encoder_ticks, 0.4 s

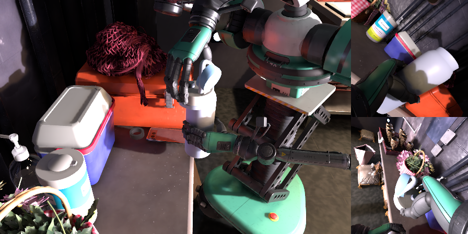R joints 122 22 -84 91 -101 80 -111, 555 51 345, -2 17 -98, 100 10 0, 69, tips 15 9 125, 21 94 126, 4 93 125, -12 90 122, -28 91 108. L joints 48 52 -67 114 -2 14 144, 435 -43 149, -28 -96 1, -96 28 0, 81, tips 14 3 124, 20 -94 126, 3 -94 125, -13 -95 122, -28 -94 107. Torso joints 179. Camera 956 438 661, -54 -62 -58, -75 66 0
3438,2297,1098,3084,900,2956,790,69,15,9,125,21,94,126,4,93,125,-12,90,122,-28,91,108,2591,2636,1280,3343,2024,2202,3689,81,14,3,124,20,-94,126,3,-94,125,-13,-95,122,-28,-94,107,179

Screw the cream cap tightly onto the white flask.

3371,2515,1187,3291,1038,2892,501,54,17,50,115,20,74,127,4,72,122,-12,90,122,-28,91,108,2592,2637,1280,3346,2024,2201,3690,66,19,-46,119,20,-69,125,4,-81,124,-13,-88,123,-29,-92,108,179
